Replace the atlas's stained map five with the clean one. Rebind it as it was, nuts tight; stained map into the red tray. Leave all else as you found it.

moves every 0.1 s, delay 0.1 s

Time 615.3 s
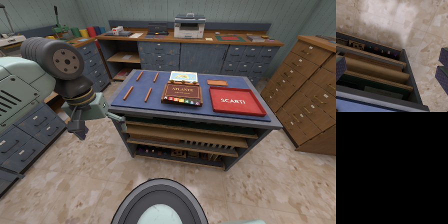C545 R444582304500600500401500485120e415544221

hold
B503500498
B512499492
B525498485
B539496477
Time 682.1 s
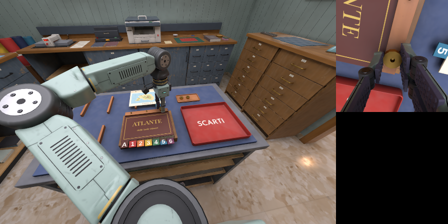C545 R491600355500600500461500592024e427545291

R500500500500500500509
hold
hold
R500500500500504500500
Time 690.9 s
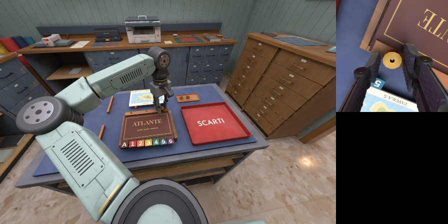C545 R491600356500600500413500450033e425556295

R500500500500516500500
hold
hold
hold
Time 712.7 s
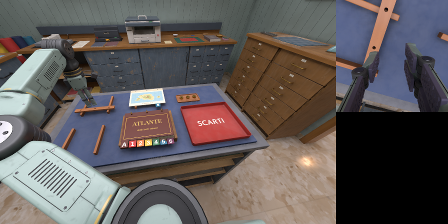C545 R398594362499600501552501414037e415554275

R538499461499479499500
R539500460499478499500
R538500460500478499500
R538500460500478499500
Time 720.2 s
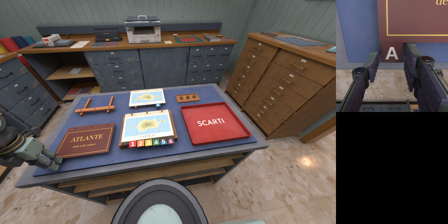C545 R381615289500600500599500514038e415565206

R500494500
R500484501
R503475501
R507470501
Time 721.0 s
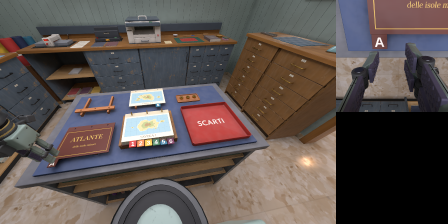C545 R389599291500600500599500515038e416557207

R553495511
R556499511
R558500512
R556500512
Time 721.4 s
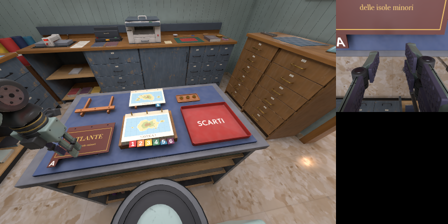C545 R411597295499600500599501515038e418553206

R556500512
R558500512
R558500512
R557500512
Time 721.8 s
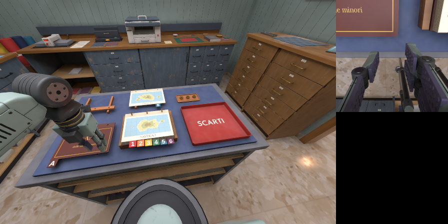C545 R434597300499600500599501515038e417548211

R555501512e493493531
R552502511e490500536
R542505510e492500532
R528508507500499499500e496498522
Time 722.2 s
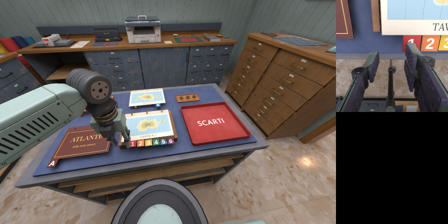C545 R456597304499600500599501514038e415544222

R516508504
hold
R502501501
R500500500
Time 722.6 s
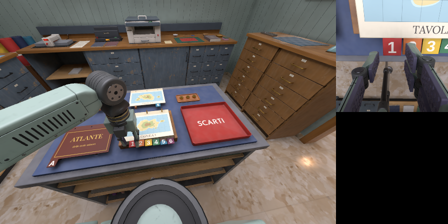C545 R462600305500600500599500515038e414543229

hold
R500504500
R500510500
R500514500
R500513500
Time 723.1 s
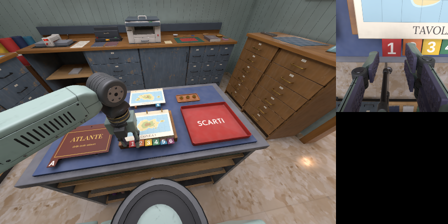C545 R462601305500600500599500515038e414544229

R500509500
hold
R500501500
hold
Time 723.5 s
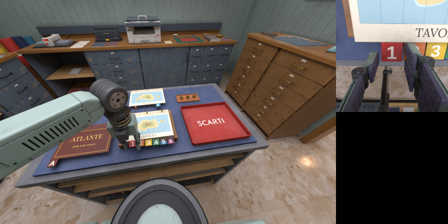C545 R462605305500600500599500515038e413545229

R500501500500500500482
hold
hold
hold
hold
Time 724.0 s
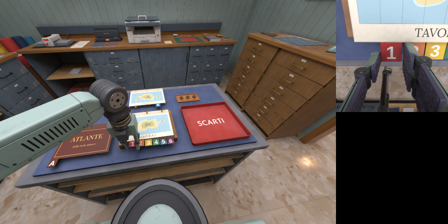C545 R462605305500600500599499515030e413545229

hold
hold
hold
hold
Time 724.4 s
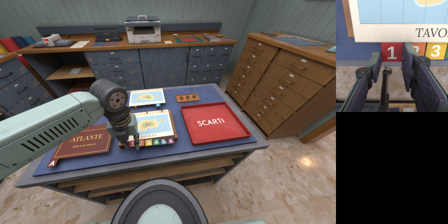C545 R462605305501600500599499515030e413545229

hold
R500496500
R500491500
R500487500
R500486500
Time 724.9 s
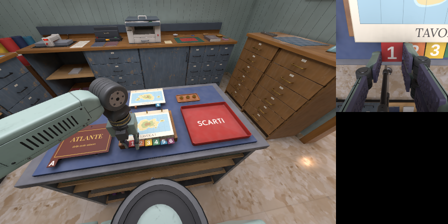C545 R462604305500600500599500515029e413544229

R500486500
R500486500
R500487500
R500488500
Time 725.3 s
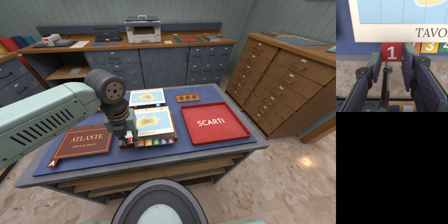C545 R462598305500600500599500515029e414543229

R500492500
hold
hold
hold
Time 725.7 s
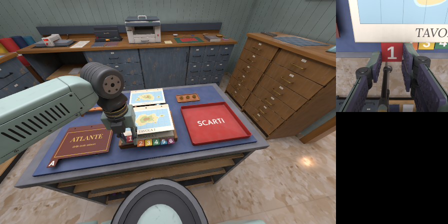C545 R462595305500600500599500515029e415541228

R489497498
R477495496
R464495493
R454498490
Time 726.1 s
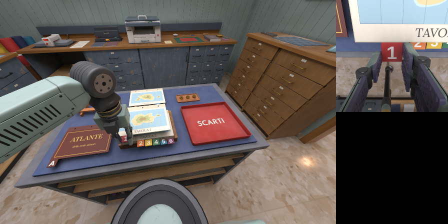C545 R456593304501600500599500515029e415543226

R448500489
R446500489
R446500489e504512478
R445500488e510498476
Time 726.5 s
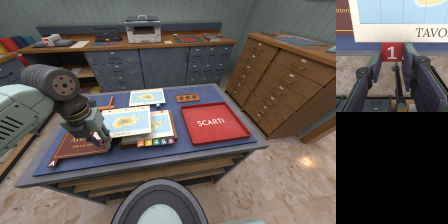C545 R435593300501600500599499515029e415551215

R447499489e509495482
R447499489e505501487
R446500489501501500500
R446501489
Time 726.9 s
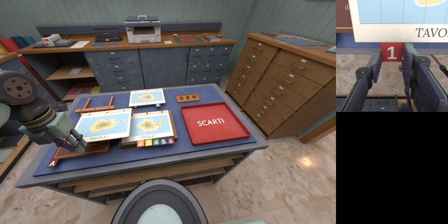C545 R413593295501600500599499515029e417552208

R448505489e504494496
R452512490e504493497
R466524493
R481535497
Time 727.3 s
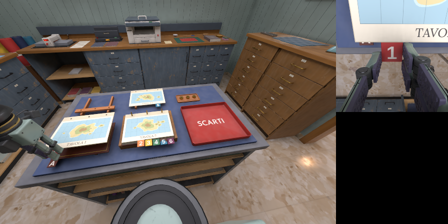C545 R393597291501600500599499515029e418552206

R492538500
R498534501
R500523501
R500514500
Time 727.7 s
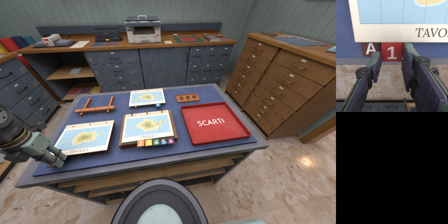C545 R389611291501600500599499514029e416558205

R500506500
hold
hold
R501501500500500500510
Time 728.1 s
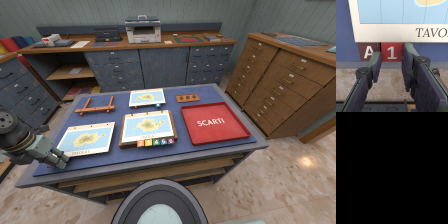C545 R389614291500600500599500515029e416560205

R501501500500500500509
R500501500
R499501500500500499500
R499495500
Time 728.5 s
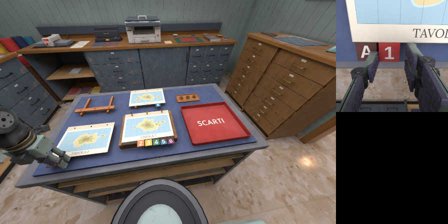C545 R389614291500600500599500514038e416560205

R500486500
R504477501
R509471502
R518471504
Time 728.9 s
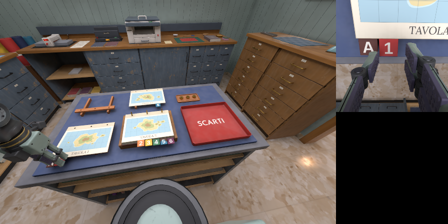C545 R391607291501600500599499514039e417558205

R529477506
R540484508
R548491510
R553497511
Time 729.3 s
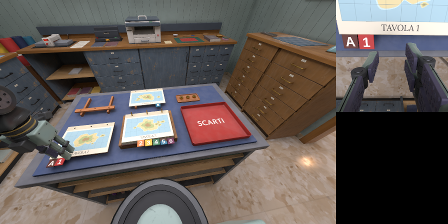C545 R403598293500600500599500514039e418552205

R556500511
R556500511500499500500
R556500512
R556500512
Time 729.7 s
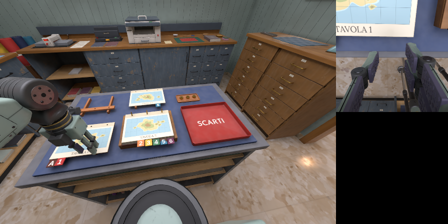C545 R426598298499600500599501515039e419547208

R555500512e489502524
R555500512e488502529
R556500512e487503536
R553501511e489501540
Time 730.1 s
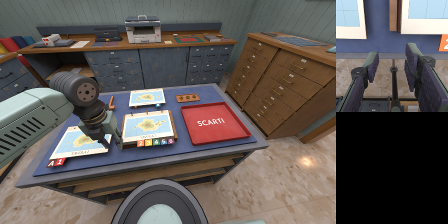C545 R449598302499600500599501515039e416545217

R550502510e491500541
R540505509e492504539
R528508506e493508530
R515508504e495508518
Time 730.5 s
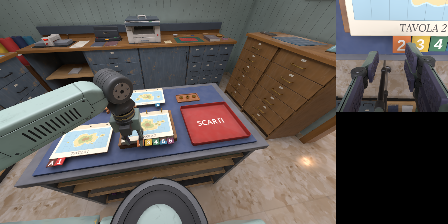C545 R467599306500600500599500515039e413545233

R506505502
hold
R500500500
hold
R500503500
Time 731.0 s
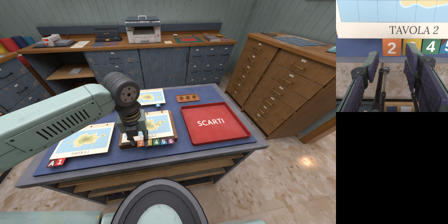C545 R470601307500600500599500515039e411547238

R500510500
R500513500
R500513500
R500508499
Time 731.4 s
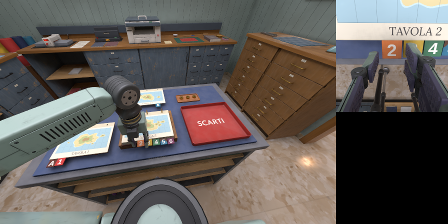C545 R470604307500600500599500515039e411548238

R500504499
R500501500
hold
R500501500500500500482
hold
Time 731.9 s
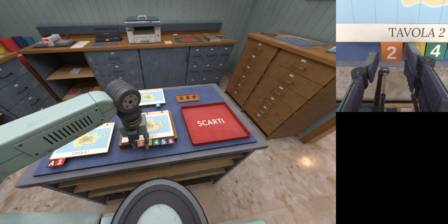C545 R470606306501600500599499515038e411549238

hold
hold
hold
hold
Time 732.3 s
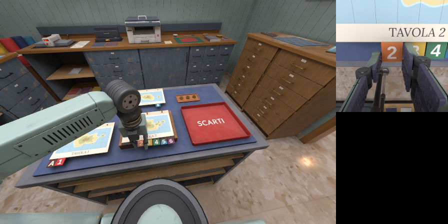C545 R470606306501600500599499515030e411549238

hold
hold
hold
hold
R499495500
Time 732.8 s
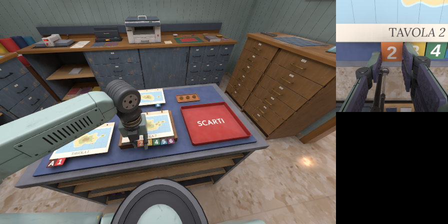C545 R470606306501600500599499515029e411549238

R500490500
R500485500
R500485500
R500485501
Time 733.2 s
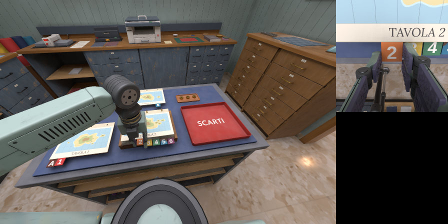C545 R470602306500600500599500515029e411547238

R500485500
R500485500
R500486500
R500492500
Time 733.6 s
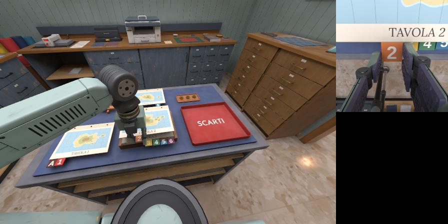C545 R470596306501600500599499515029e412545237

R500497500
hold
hold
R490497498
R478495496
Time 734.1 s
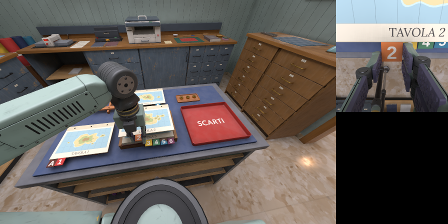C545 R470595306500600500599500515029e412544237

R464495493
R454498490
R448500489e504513462
R447500489e509503462
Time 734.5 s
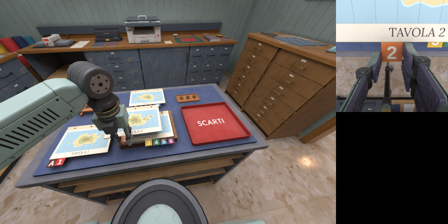C545 R454593303501600500599499515029e411550227

R448499489e510501467
R447499488e512496469
R446500488e511498474
R446500489501501501500e507504481
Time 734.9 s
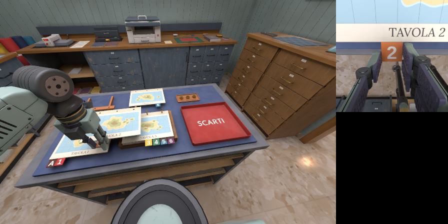C545 R433593299501600500599499515029e415552213

R447500490e504507487
R447500489e507495488
R448504489e506494491
R452510490e502502494
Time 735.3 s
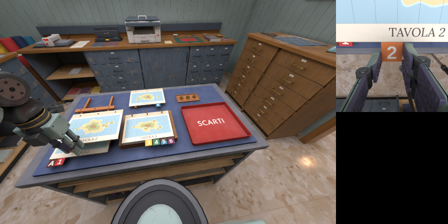C545 R411594294501600500599499514029e418553207

R464523493501500500500
R479533496
R491537499
R497534500
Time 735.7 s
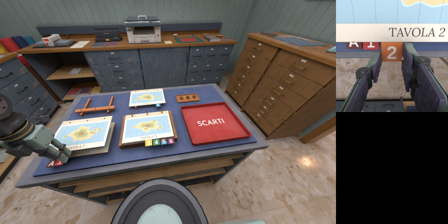C545 R398604291502600500599498515029e417556205

R500524501
R500514500
R501505501
R501502500
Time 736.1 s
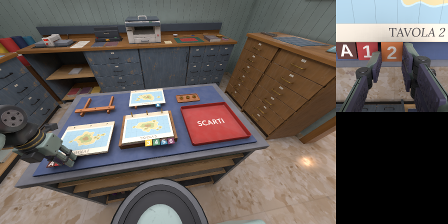C545 R397613292501600501599499514029e416562204

hold
hold
R500501500500500499510
R500501500500500499509
hold
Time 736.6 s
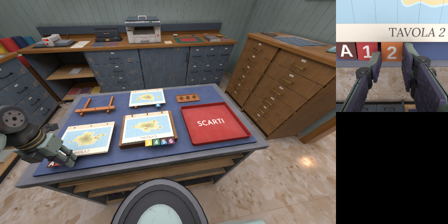C545 R398613292501600501599499514030e416562204

R500501500500500500500
R500496500
R500487500
R504477501
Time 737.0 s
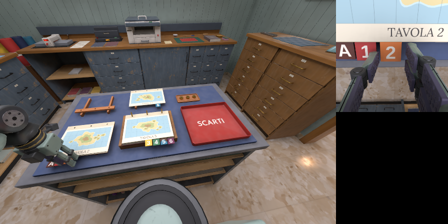C545 R398612292501600500599499514040e416561204

R511473502
R521474504
R533480507
R543488509
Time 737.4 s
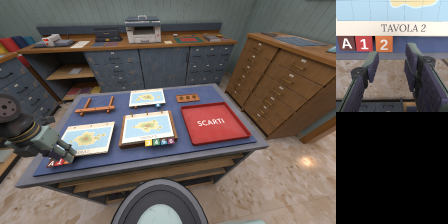C545 R402602292501600501599499514039e417556204

R550494511
R553498511500499500500
R554500511
R554501511
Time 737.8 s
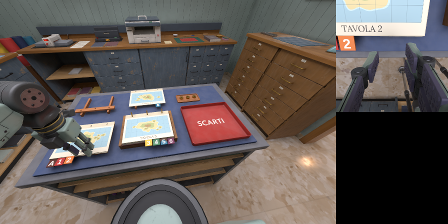C545 R421599296500600500599500515039e418551207

R555500512
R554500512
R555500511e491497533
R555500511500500500500e489499538
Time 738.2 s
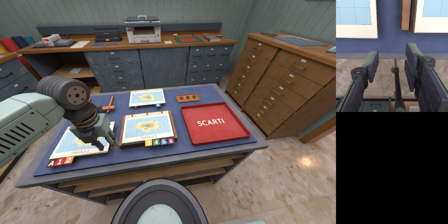C545 R444599301500600500599500515039e417545214

R554500512e489500545
R553501511e491499549
R548502510e491506551
R539505508e494507546
